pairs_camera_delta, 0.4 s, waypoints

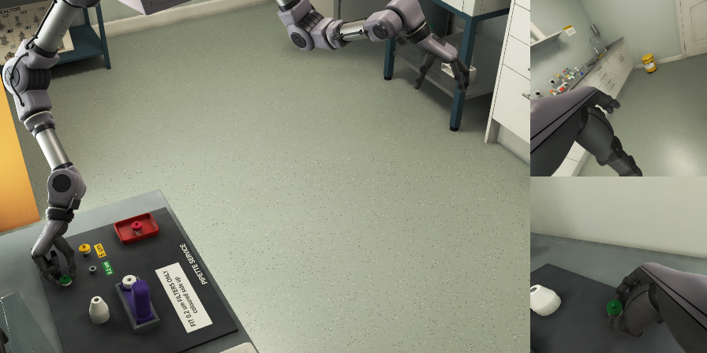R -474 240 1673, 43 90 11, -81 44 -40, 11, tips 13 28 124, 22 63 125, 5 43 70, -11 40 63, -27 38 56. L 456 -235 1853, 8 87 49, -94 -10 32, 96, tips 15 12 123, 26 -105 124, 5 -106 125, -16 -106 122, -40 -102 103. Base. Camera 1990, -2 -80 -60

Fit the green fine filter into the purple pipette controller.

R: position x=+26 y=-34 z=-27 rotation rx=+0.0 ry=+1.2 rz=+0.9 grip=-11 thumb thumb_x=+3 thumb_y=+13 thumb_z=-3 index index_x=-1 index_y=-13 index_z=-4 middle middle_x=+0 middle_y=+0 middle_z=-4 ring ring_x=+0 ring_y=+0 ring_z=-4 little little_x=+0 little_y=+0 little_z=-2 | L: position x=+0 y=+0 z=+0 | base forward=+0 left=+0 turn_left=+0.0
